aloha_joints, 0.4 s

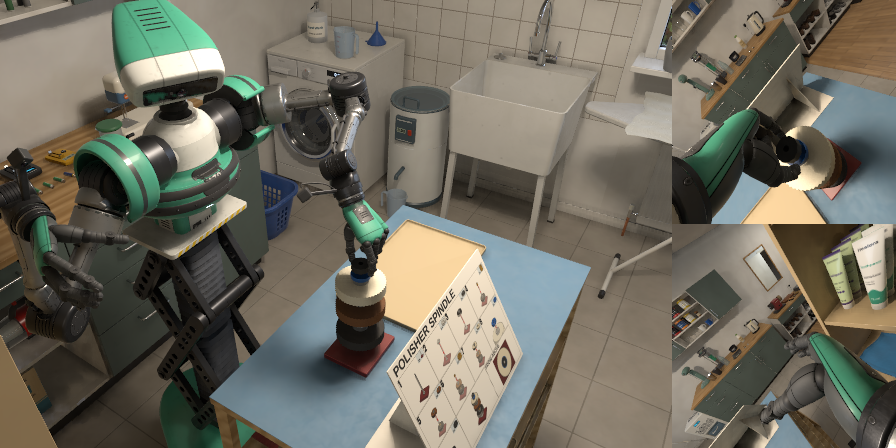R joints 12 44 62 133 63 -97 82, 342 -460 518, 81 49 -32, 51 -86 -3, 96, tips 15 -12 123, 21 106 124, 4 106 125, -13 107 122, -28 104 102. L joints 104 31 -99 100 71 -62 56, 520 2 271, 0 -1 -100, -94 35 0, 30, tips 17 -16 125, 14 -78 126, 6 -44 63, -10 -42 57, -22 -42 51. Torso joints 386. Base. Camera 1017 -836 1076, -45 68 -58, 84 55 -2
[1.816, 0.536, -1.736, 1.737, 1.237, -1.075, 0.973, 0.31, 0.017, -0.016, 0.125, 0.014, -0.078, 0.126, 0.006, -0.044, 0.063, -0.010, -0.042, 0.057, -0.022, -0.042, 0.051, 0.214, 0.776, 1.081, 2.314, 1.106, -1.693, 1.429, 1.00, 0.015, -0.012, 0.123, 0.021, 0.106, 0.124, 0.004, 0.106, 0.125, -0.013, 0.107, 0.122, -0.028, 0.104, 0.102, 0.386, 0.000, 0.000, 0.000]

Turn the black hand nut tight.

[1.854, 0.279, -1.768, 1.592, 1.183, -1.559, 1.761, 0.40, 0.016, -0.010, 0.125, 0.014, -0.084, 0.126, 0.006, -0.044, 0.073, -0.010, -0.040, 0.063, -0.021, -0.039, 0.057, 0.215, 0.778, 1.082, 2.312, 1.107, -1.694, 1.430, 1.00, 0.015, -0.012, 0.123, 0.021, 0.106, 0.124, 0.004, 0.106, 0.125, -0.013, 0.107, 0.122, -0.028, 0.104, 0.102, 0.385, 0.000, 0.000, 0.000]
